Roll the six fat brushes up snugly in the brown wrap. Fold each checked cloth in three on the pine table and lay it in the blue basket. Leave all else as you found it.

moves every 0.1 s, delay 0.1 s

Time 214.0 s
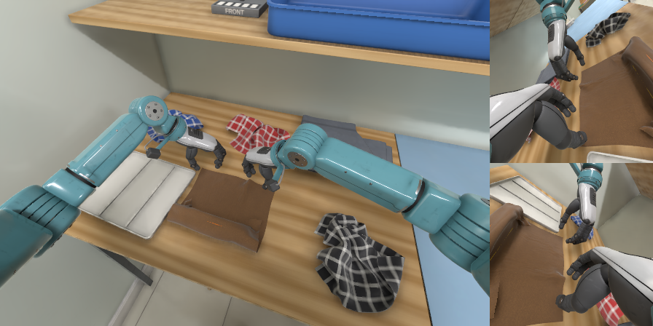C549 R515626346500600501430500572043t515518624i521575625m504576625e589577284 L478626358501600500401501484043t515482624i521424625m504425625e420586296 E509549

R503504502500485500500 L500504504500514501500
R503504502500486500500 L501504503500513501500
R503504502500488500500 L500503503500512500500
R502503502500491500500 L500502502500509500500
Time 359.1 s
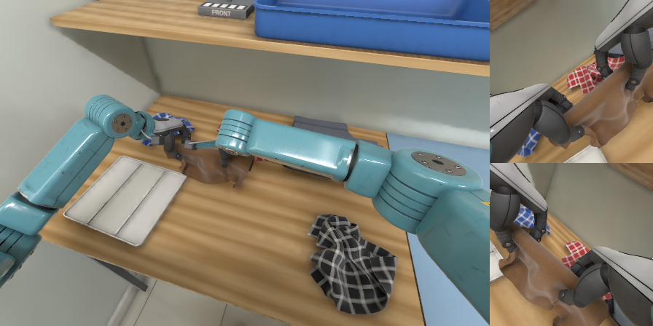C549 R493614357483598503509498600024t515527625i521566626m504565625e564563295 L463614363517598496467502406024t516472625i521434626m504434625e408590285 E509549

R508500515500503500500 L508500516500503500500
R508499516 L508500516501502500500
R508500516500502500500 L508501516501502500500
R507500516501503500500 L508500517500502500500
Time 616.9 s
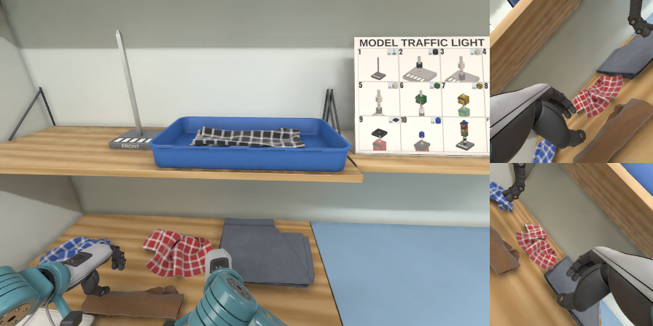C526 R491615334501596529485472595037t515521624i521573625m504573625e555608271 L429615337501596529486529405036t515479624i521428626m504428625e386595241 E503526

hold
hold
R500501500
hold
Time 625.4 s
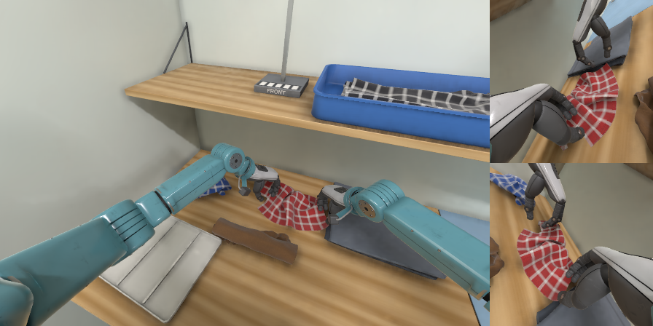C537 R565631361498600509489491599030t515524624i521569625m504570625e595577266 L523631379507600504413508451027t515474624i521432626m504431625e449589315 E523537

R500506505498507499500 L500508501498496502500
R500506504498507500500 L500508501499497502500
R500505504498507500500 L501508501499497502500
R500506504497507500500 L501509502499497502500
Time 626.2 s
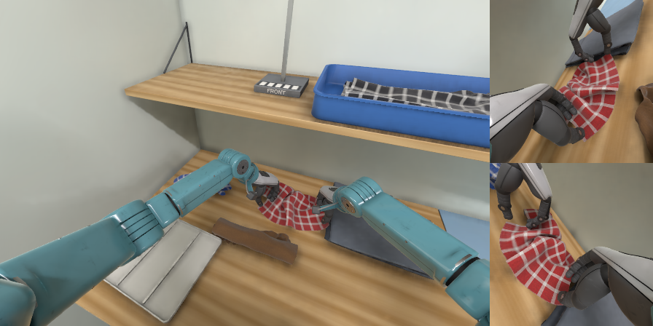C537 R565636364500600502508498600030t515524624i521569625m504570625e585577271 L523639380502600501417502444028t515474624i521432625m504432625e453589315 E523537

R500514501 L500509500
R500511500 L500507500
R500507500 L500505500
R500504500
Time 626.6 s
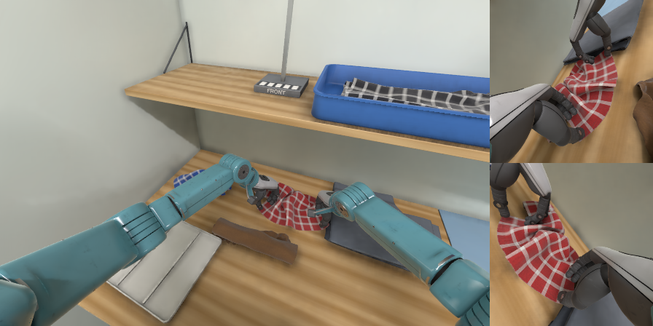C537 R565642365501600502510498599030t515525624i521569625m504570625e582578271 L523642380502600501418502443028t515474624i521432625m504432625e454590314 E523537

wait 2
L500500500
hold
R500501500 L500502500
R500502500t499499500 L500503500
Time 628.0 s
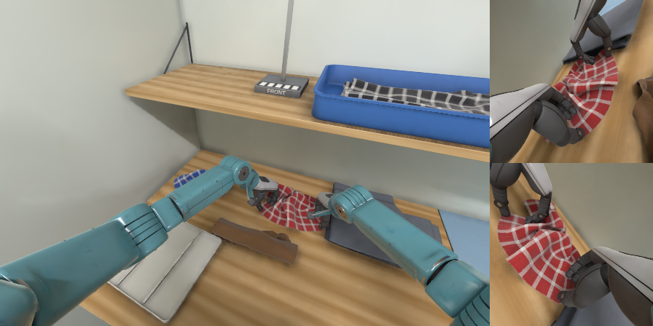C537 R565643365501600502510498599030t515524624i521569625m504569625e581578272 L523643380502600501418502443028t515475624i521432625m504432625e454590314 E523537

L500504500
hold
Rt499501500i500498500m500498500 Lt500498500i500502500m500502500
Rt500506499i500497499 Lt501493499i500505499
Rt501511497i500493498m500497499 L500505500t501486497i500509498m500504499
Rt501515497i500492498m500496499 Lt502482495i500511497m500505498
Rt501513497i500493499 Lt501486496i500509498m500505499
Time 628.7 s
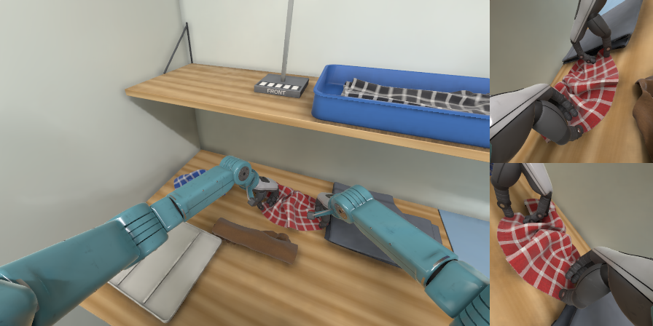C537 R565643365501600502510498599016t516533622i521563624m504566624e581579272 L523643380502600501418502443010t516463622i521440624m504436624e454590314 E523537

R500503501t501512497i500493499m500496499
Rt501507498m500496499 L499503499t500498500i500502500m500502500
R500503500t500501500i500498500m500498500 L499504499t500502501i500501500
Rt499496502i500501501m500499501 L499505500t500504502i500499501m500500501
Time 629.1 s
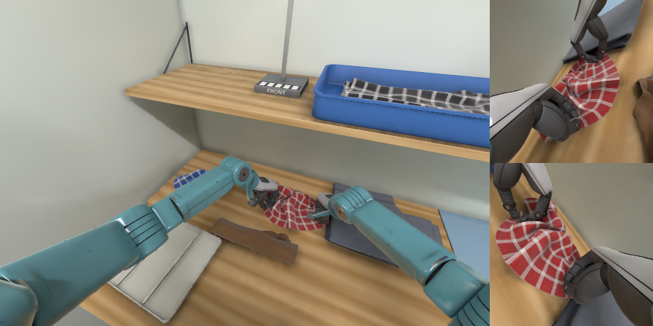C537 R565643365501600502510498599001t517543620i521556623m504562623e581579272 L523644380502600502418503443003t516459621i521443623m504440623e454590314 E523537

Rt499494502i500502501 Lt499505502
R500504500t499494502i500503501m500500501 Lt499505502i500497501m500499501
Ri500503501 Li500497501m500499501
Rt500496502
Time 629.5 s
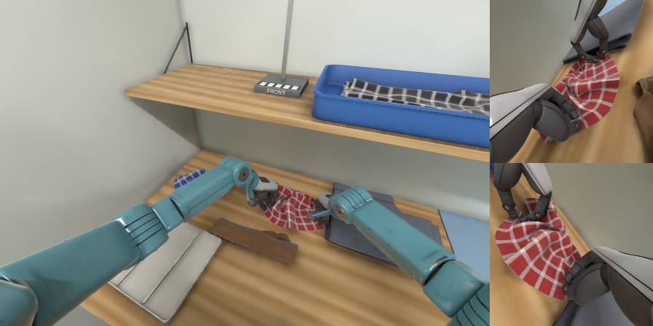C537 R565643365501600502510498599005t516539622i521558624m504561624e581579272 L523643381503600502418503443006t516462622i521443624m504440624e455590314 E523537

Rt500495502i500504501m500501501 Lt500505502i500497501m500499501
Rt499493502i500504501 Lt500506502i500495501m500498501
Rt499491503i500504502 Lt499507503i500496502
Rt499494502i500502501m500500501 Lt499505502i500499501m500500501
R501504500t500499500i500501500 Lt500498500i500501500m500501500
Rt501508498i500495498m500497499 Lt501490497i500507498m500504499
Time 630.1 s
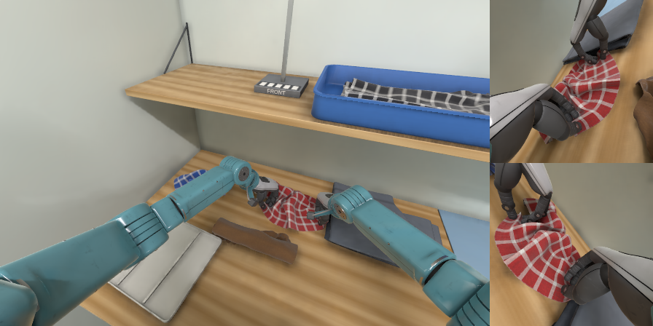C537 R565643366501600502510498599009t515537623i521560625m504561625e581578272 L523643381503600502418503443008t515463623i521440625m504439625e455590314 E523537

Rt501514495i500491497m500495498 Lt501487495i500509497m500505498
Rt501514495i500491497 L499505499t501488496
Rm500497499 Lt501489496i499508497m500504499
Ri499494498
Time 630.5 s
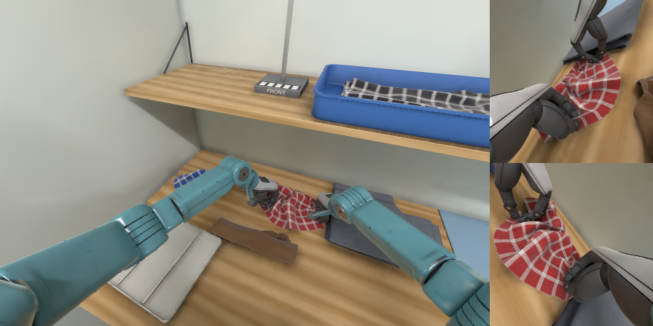C537 R565643365501600502510498599000t516544621i521555623m504558623e581578272 L523643380503600502418503443000t516458622i520443624m504444624e454590314 E523537

Rt501509496 L499505499
R500504500m500497499 Lt501491497i500507498
Ri500494498 Lt501492497
Lt501493498i500506499m500501500
Rt501509497 L499506500t501494498i500505498
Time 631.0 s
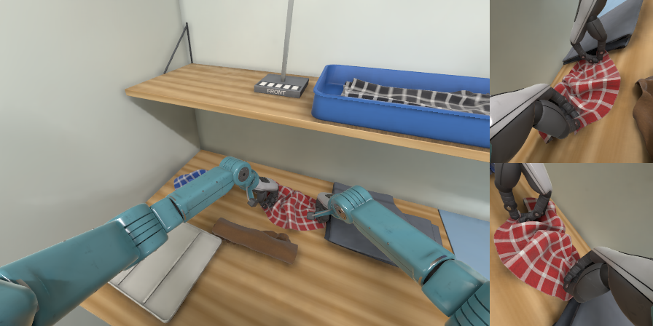C537 R565644366501600502510498599000t516544621i521555623m504558623e580578272 L523643381503600502418503443000t516458623i521444624m504444624e454590314 E523537

Lt501493498i500506498m500502500
Rm500496499 Lt501488496i500509497m500503499
R500505500t502510496i500494498 L499505499t501487495m500504499
Lt501486494i499511496
Ri500493498 Lm500504499
R501504500 Lt501485494
hold
Rt501511496m501496499
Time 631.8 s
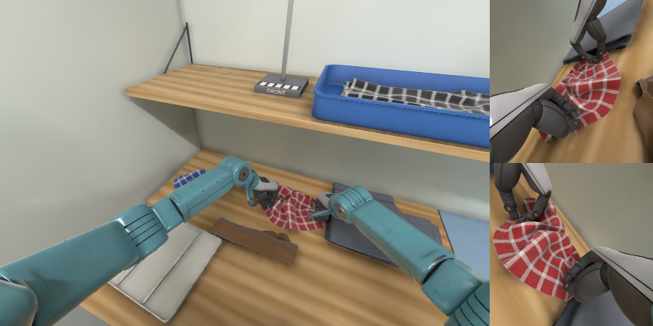C537 R565643366501600502510498599000t516544622i521554624m504557624e580578272 L523643381503600502418503443000t516458623i521444625m504446624e454590314 E523537

R500504499
Li499512496
Rt501512495i499493497m500495498
hold
Lm501504498
L498505500
R500501499 L498502500
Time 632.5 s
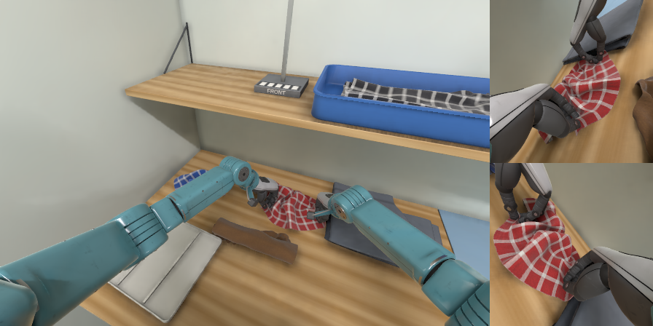C537 R565643366501600502510498599000t516544622i521554624m504557624e580578272 L523643380503600501418503443000t515458623i520444625m505446624e454590314 E523537

R500498499500501500500 L498498500
R500491499501502500500 L497492500500498501500
R500485498502503500500 L497486499501496500500
R500481496503504500500 L496483499502495499500
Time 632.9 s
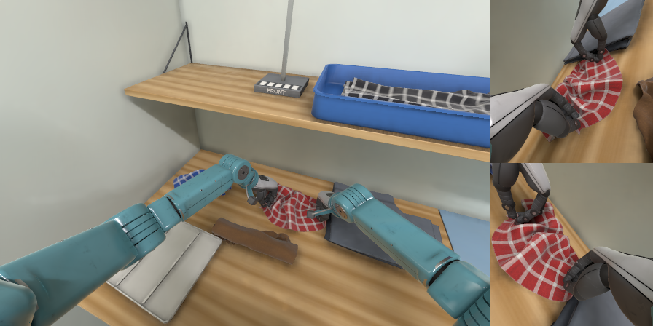C537 R565639365501600504513496599000t515546621i521554624m504556624e584578271 L522639380502600502420503440000t515458623i520444625m505446624e452590314 E523537

R500481495503504499500 L495483499503494498500
R500482494504505499500 L495483499504493498500
R501483494505506498500 L494484499505492498500
R502484493506507498500 L494485499505492498500
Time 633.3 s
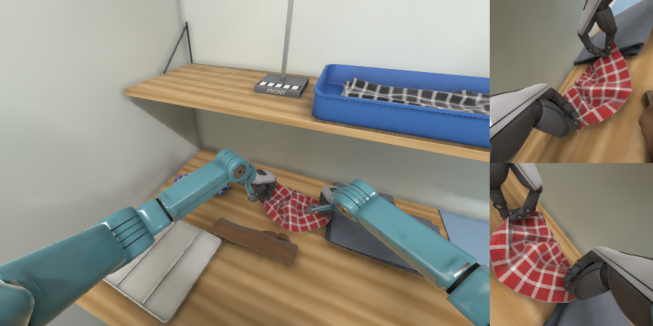C537 R565631362504599511521489597000t515546621i521554624m504556624e590579268 L519632380504599509427509432000t515458623i520444625m505446624e446592312 E523537

R501483493506507498500 L494486499505492497500
R500483492506506498500 L494485499505492497500
R501483492506506498500 L493485498505493497500
R501484492506506499500e509500495 L494485497505493497500
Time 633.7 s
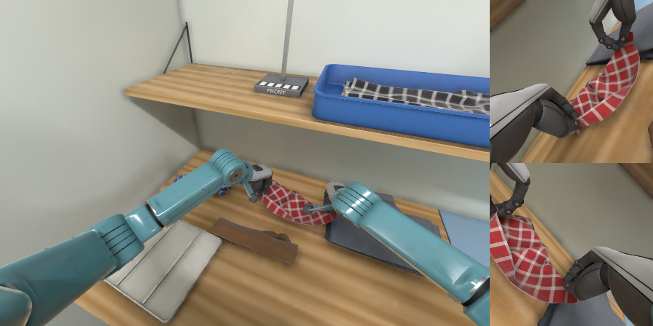C537 R566623359508598520530479593000t515546621i521554624m504556624e594580265 L517625379508598517435518426000t515458623i520444625m505446624e442595310 E523537

R500484491507506499500e509499495 L495485496505493496500
R499484490507505499500 L496485494505493496500
R500484490507505499500 L495484493505493496500
R500484490507505499500 L496484493505494496500
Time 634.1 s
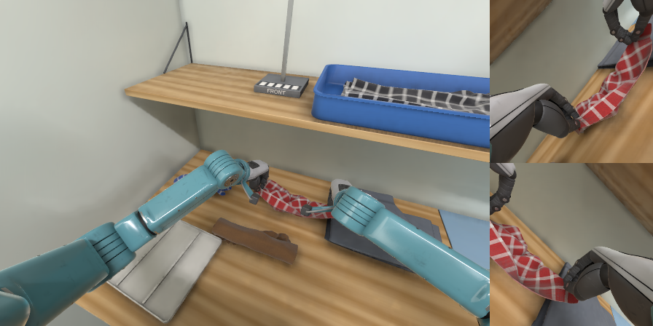C537 R566617356510595528536470588000t515546621i521554624m504556624e598580262 L515619378511596525444526422000t515458623i520444625m505446624e438597307 E523537

R500484490506505499500 L496484493505494495500
R500484490506506499500 L496484493505493495500
R500483490507505498500 L496484493506493496500
R500483489507504498500 L496484492506494496500
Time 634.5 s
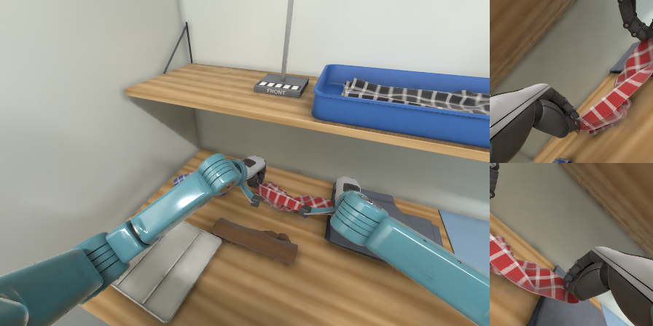C537 R566609351515591538542459581000t515546621i521554624m504556624e600581260 L514611375515593535455538419000t515458623i520444625m505446624e437600303 E523537

R500484488506504499500 L497484491505495496500
R500484487506503499500 L498483489505496496500
R500483486506502499500 L498482487505496496500
R501483485506502498500e508497496 L499482485506497496500
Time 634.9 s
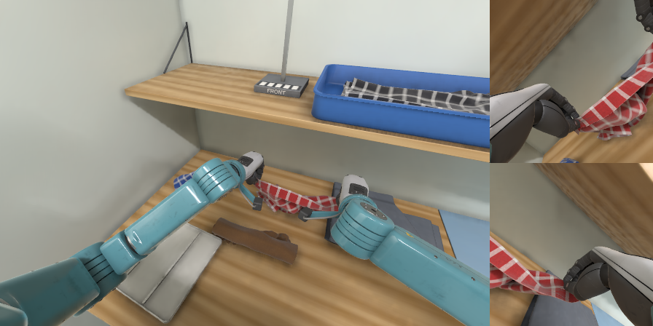C537 R567601346518587546545451575000t515546621i521554624m504556624e602582258 L513603370518589543462546420000t515458623i520444625m505446624e436603300 E523537

R501483484505502498500 L500482484506498497500e497503495
R501483484505501498500 L500482483505499497500
R501483484505501499500 L500481483505499497500
R501484484504501499500 L500482483504498497500
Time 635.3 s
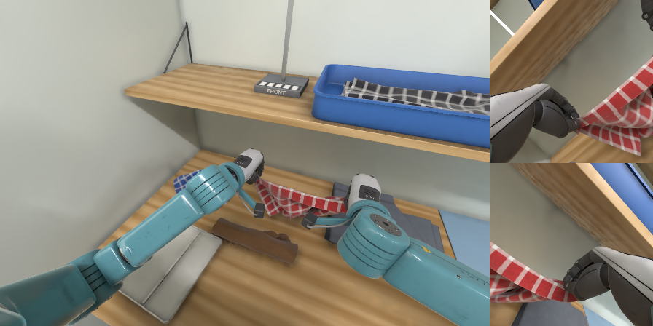C537 R567594339521583552545445570000t515546621i521554624m504556624e605581256 L513595363521584550466554423000t515458623i520444625m505446624e435605297 E523537

R502484484502501499500 L501483483503499498500
R502485483501501500500 L502484482
R502486482 L503484481
R503486482 L503485480500499500500
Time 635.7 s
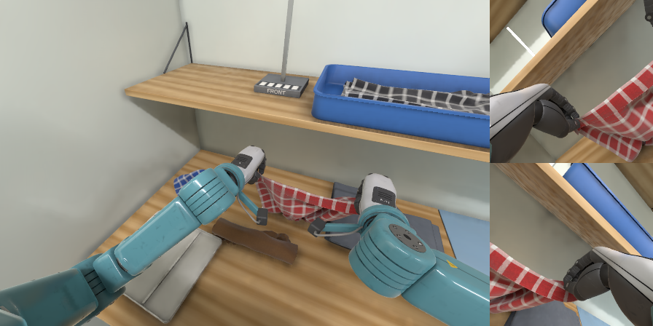C537 R568587332522582553546444569000t515546621i521554624m504556624e608580254 L514588355522583552468556424000t515458623i520444625m505446624e437606297 E523537

R503486482499500500500 L503485481
R502487484e507493499 L503486483499500500500
R502489486499500500500 L502488485
R502492490 L502491488
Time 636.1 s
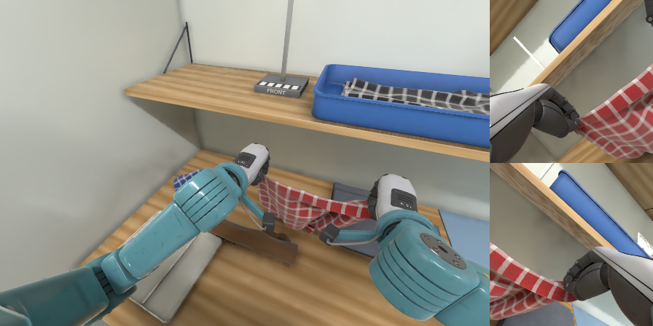C537 R569582325521583552545444569000t515546621i521554624m504556624e611578253 L515582348522583551468556424000t515458623i520444625m505446624e442606298 E523537

R501494493 L501493492
hold
L500500499
R500500500
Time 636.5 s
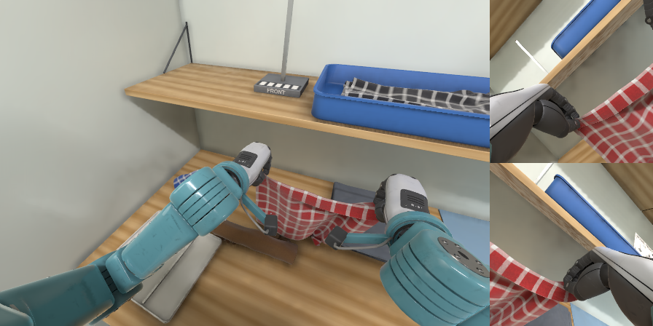C537 R569581324521583552545444570000t515546621i521554624m504556624e611577252 L515581346522583551468556424000t515458623i520444625m505446624e444605298 E523537

hold
hold
L500499500
R500495500e493507497 L500495500e503497496
R500488500e486511492 L500488500e507493490
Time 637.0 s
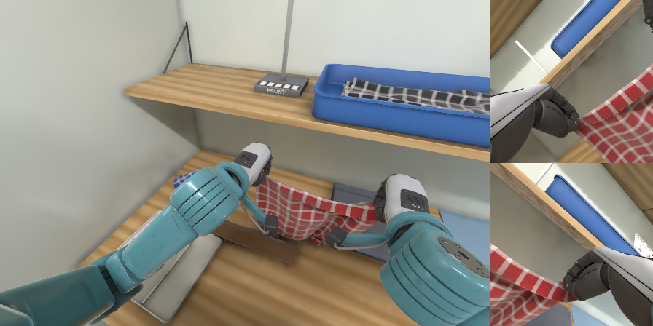C537 R569581324521583552545444570000t515546621i521554624m504556624e610579252 L515581346522583551468556424000t515458623i520444625m505446624e444605298 E523537

R499481499e483507490 L500481499e509488486
R500476499e481502491 L499475499e511484487
R500473500e481498493 L499473500e512482490
R500476500e484495493 L500476501e509482491
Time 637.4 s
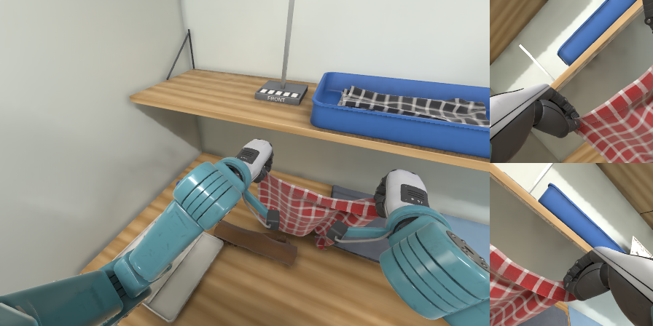C537 R570579326521583552546445570000t515546621i521554624m504556624e604588251 L516579349522583551468556424000t515458623i520444625m505446624e450607296 E523537

R500479500e487492493 L500480500e505482491
R500480500e488491493 L500480500e504482491
R500481500e488490493 L500480500e504481491
R500480500e487490493 L500479500e505481492
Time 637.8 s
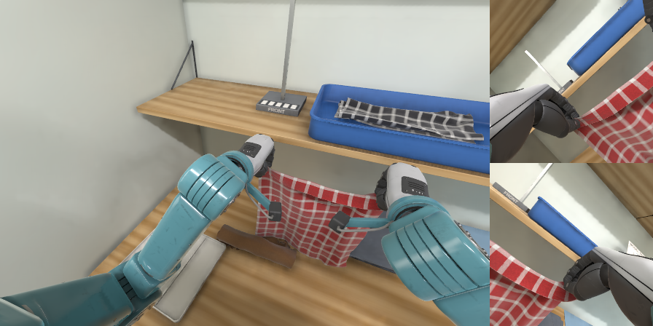C537 R571579329521583552545445570000t515546621i521554624m504556624e599594251 L517579352522583551468556424000t515458623i520444625m505446624e454609295 E523537

R500480500e486490493 L500481500e504481492
R500480500e485490494 L501481500e505481492
R500481500e484491494 L500481500e506481491
R500481501e481492493 L500481500e506482490
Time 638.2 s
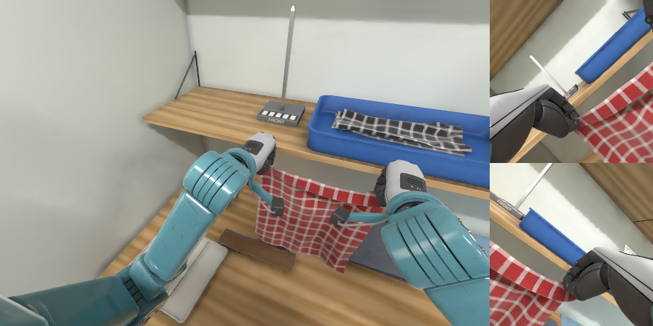C537 R572579331521583552545445570000t515546621i521554624m504556624e594597250 L518579354522583551468556424000t515458623i520444625m505446624e457608294 E523537

R500485501e480494490 L500485501e504483487
R500492500e479500490 L500492501e504490488
R500499500e484505494 Le504497492
L500501500
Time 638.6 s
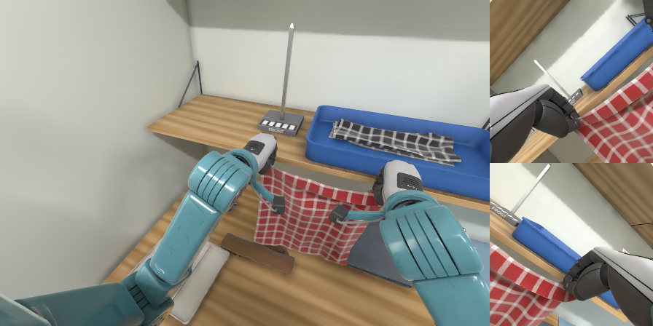C537 R573582333521583552545445570000t515546621i521554624m504556624e587604249 L519582356522583551468556424000t515458623i520444625m505446624e459611291 E523537

hold
hold
hold
hold
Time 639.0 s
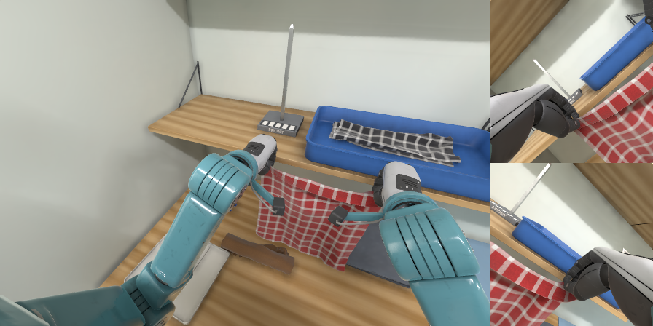C537 R573582333521583552545444570000t515546621i521554624m504556624e586604248 L519582355522583551468556424000t515458623i520444625m505446624e459611291 E523537

E491505
E467517
E436532
E412544
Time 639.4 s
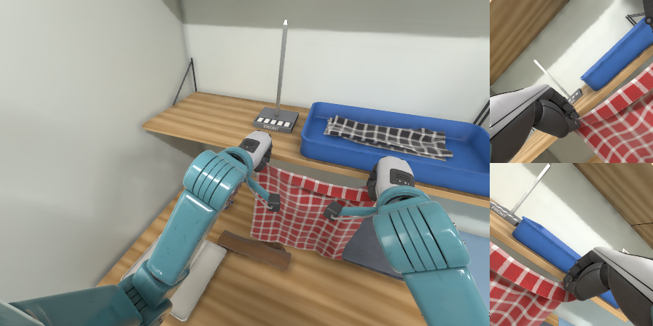C541 R560580341515583554537444575000t515546621i521554624m504556624e584603258 L504581357516583554477556420000t515458623i520444625m505446624e453610285 E516541

E406547
E422540
E452524
hold
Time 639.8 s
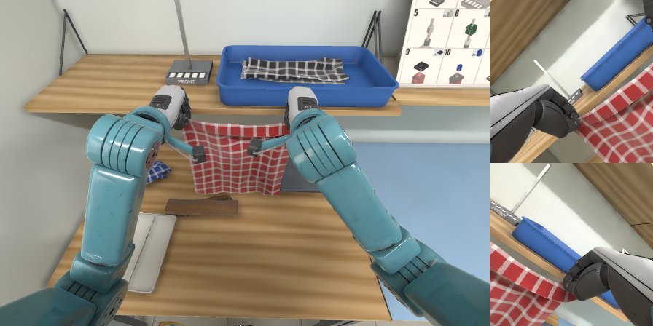C551 R520577355495583556509444583000t515546621i521554624m504556624e570600285 L461577350496583556506556417000t515458623i520444625m505446624e437607265 E496551

hold
hold
hold
hold
